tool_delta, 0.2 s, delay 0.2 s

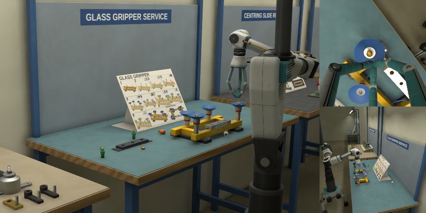R 400 443 2348, 0 100 0, -36 0 -93, 0, tips 0 -4 200, 5 4 200, -5 4 199. Base. Camera 618, 0 21 98, 100 -2 0

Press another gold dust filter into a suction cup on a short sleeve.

R448594493500500500510t500489499i508504499m492504499 B500500500
